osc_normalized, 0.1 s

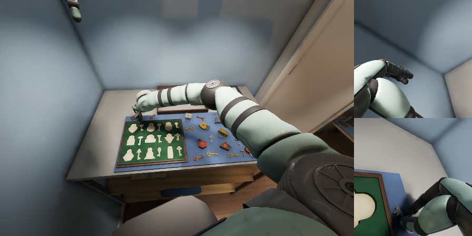R 621 -32 22, 0 -1 -100, 94 35 0, 0, tips 14 32 104, 14 45 106, 5 37 60. L 479 28 515, 13 14 -98, -98 -10 -15, 81, tips 13 10 103, 18 -89 104, 3 -90 105. Base. Head -22 45. Camera 110 -31 564, 60 -27 -75, -38 -93 3

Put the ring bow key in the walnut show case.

[-0.005, -0.005, 0.006, 0.000, -0.001, 0.146, 1.00, 0.000, 0.000, 0.000, 0.000, 0.000, 0.000, 0.000, 0.000, 0.000, 0.000, 0.000, 0.000, 0.000, 0.000, 0.000, -1.00, 0.000, 0.000, 0.000, 0.000, 0.000, 0.000, 0.000, 0.000, 0.000, 0.000, 0.000, 0.000, 0.000, 0.000]
